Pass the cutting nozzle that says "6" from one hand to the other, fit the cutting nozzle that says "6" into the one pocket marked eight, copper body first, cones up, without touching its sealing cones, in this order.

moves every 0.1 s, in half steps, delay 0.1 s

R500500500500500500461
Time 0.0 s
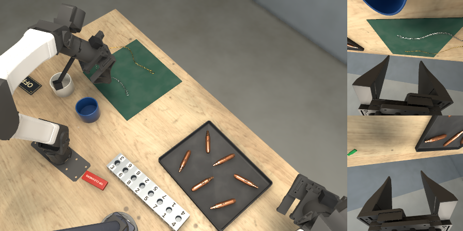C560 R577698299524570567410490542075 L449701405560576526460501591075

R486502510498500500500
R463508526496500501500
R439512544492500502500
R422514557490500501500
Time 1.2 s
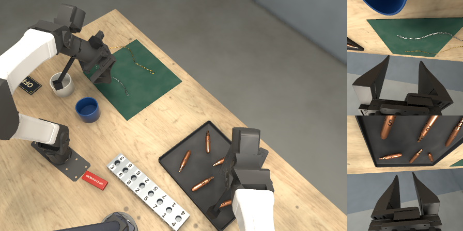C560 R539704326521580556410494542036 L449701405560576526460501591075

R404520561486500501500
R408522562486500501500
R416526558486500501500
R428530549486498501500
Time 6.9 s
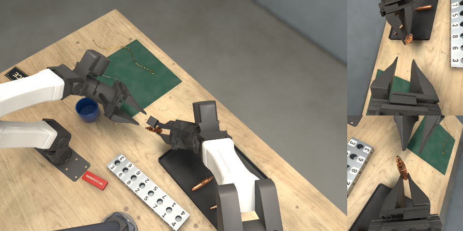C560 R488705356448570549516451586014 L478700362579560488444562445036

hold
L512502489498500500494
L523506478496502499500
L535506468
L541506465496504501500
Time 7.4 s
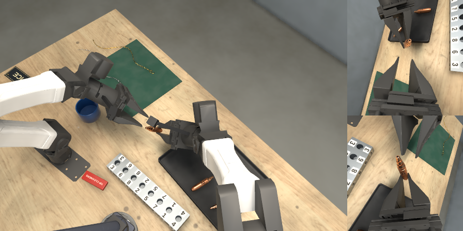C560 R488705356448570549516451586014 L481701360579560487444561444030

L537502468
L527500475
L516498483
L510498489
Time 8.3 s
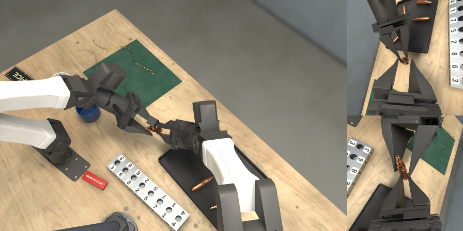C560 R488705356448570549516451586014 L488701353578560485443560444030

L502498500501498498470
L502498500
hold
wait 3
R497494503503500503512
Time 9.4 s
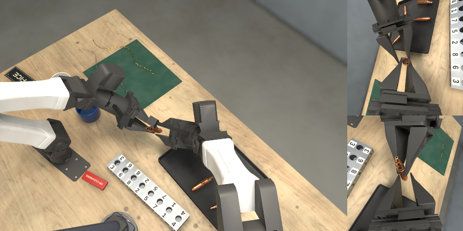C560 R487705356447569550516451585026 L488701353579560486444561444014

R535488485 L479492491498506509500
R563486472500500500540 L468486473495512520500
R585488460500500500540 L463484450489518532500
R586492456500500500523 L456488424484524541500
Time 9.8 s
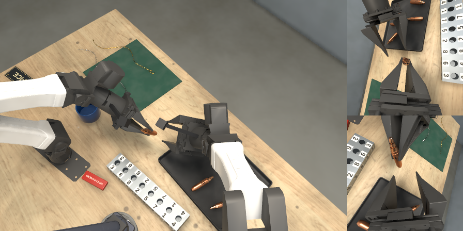C560 R495703353447568550517451585063 L484700350572566481436554445014

R571494462 L455498404483528548500
R547494474 L458510397484528551500
L463522402485528553500
L470530423485524547500
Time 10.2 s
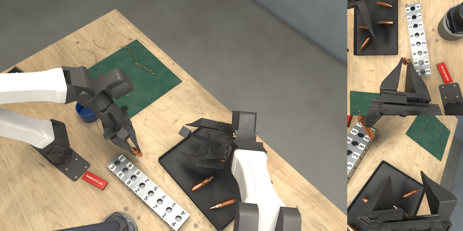C560 R507702347447568550517451585075 L476700333544582463415525454014

R501500498 L481534449486520536500
L491528471491514523500
L496518484495506512500
hold
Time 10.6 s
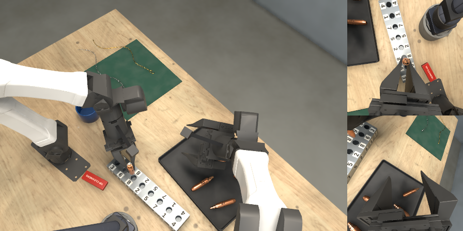C560 R508702347447568550517451585075 L473706324521586454407503463014

L501504496
hold
hold
hold
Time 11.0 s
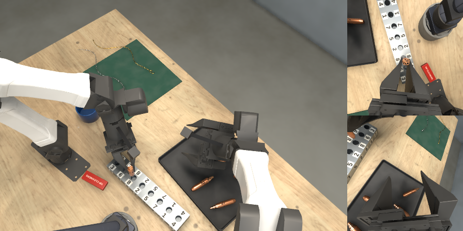C560 R508702347447568550517451585075 L472707324520586454407501463014

L503504497498500499500
L505512497
L505514497495500497500
L505512497
L503508495
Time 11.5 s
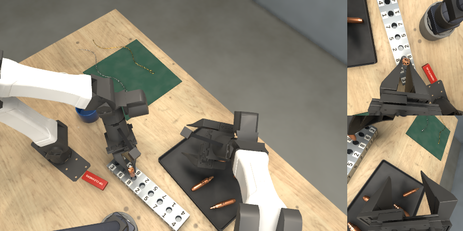C560 R508702347447568550517451585075 L473710324520586453407501463014

hold
hold
L501498498
hold
L501498498
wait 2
L501502496
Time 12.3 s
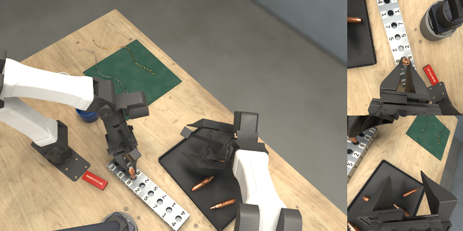C560 R508702347447568550517451585075 L473711323520586453407502463014

L501506496
L501510498
L501512498
L501516498
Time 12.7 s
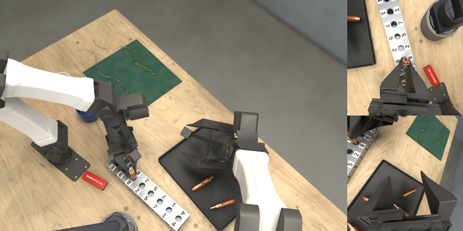C560 R508702347447568550517451585075 L473713323520586453407502463014

L503518497
L501518498
L501514498
L501510498
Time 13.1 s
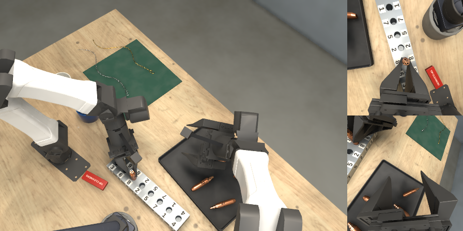C560 R508702347447568550517451585075 L473716323520586453407501463014

L501506498
hold
L502502500
hold
hold
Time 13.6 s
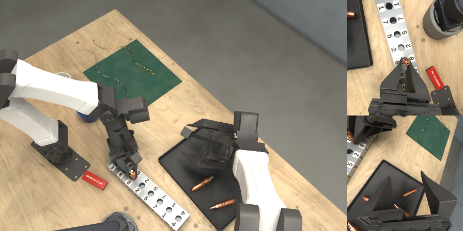C560 R508702347447568550517451585075 L473717323520585452407501463014

L502502500500500498518
hold
hold
hold
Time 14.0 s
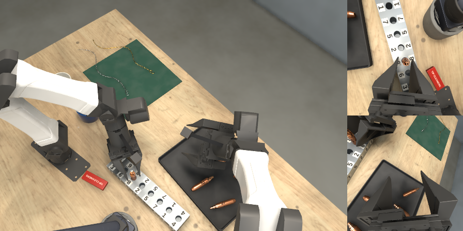C560 R508702347447568550517451585075 L473718323521585452407502463032

L499496511500502500540
L491488529500502500540
L483472546500500500521
L477456555
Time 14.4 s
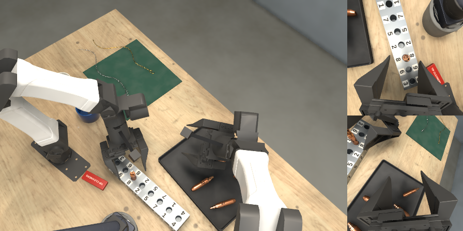C560 R508702347447568550517451585075 L472716326520585452407501464073

L477442557
L479434555
L481436546
L485446539
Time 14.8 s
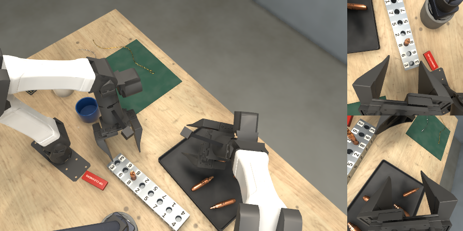C560 R508702347447568550517451585075 L468706337520585452407501463075

L490464527
L495482514
hold
hold
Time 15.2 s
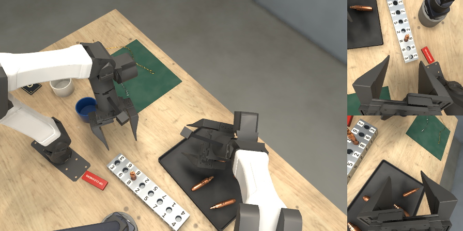C560 R508702347447568550517451585075 L466700341520585451407501463075

hold
hold
hold
hold
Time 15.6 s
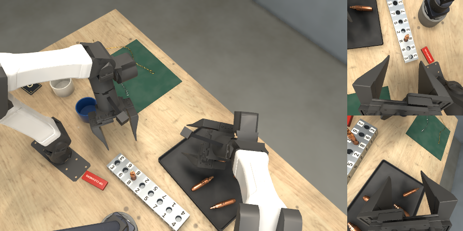C560 R508702347447568550517451585075 L466700341521585451407501463075

hold
hold
hold
hold
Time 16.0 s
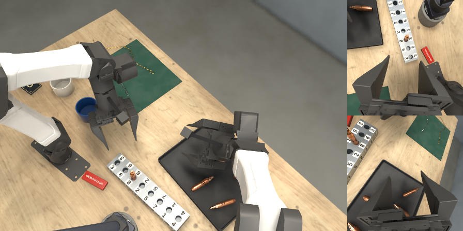C560 R508702347447568550517451585075 L466700341521585451407501463075

done
